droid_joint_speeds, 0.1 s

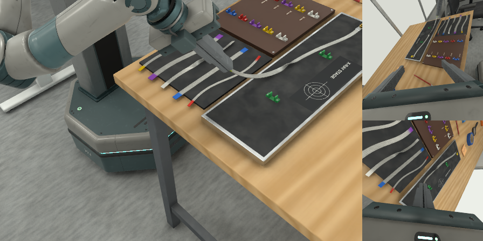R joints 53 39 -34 100 -105 87 -85, 691 -196 900, 31 52 -80, 70 45 56, 1. L joints 28 51 6 111 91 -85 135, 605 361 984, 51 -64 -57, -86 -41 -30, 128. Torso joints 612. Camera 1043 -678 1394, -48 46 -75, 74 67 -6

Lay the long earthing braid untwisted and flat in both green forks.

[0.09, -0.09, 0.24, -0.17, 0.23, 0.20, 1.52, 1.00, -0.01, 0.00, 0.01, 0.00, 0.00, 0.00, 0.00, 0.00, 0.000]
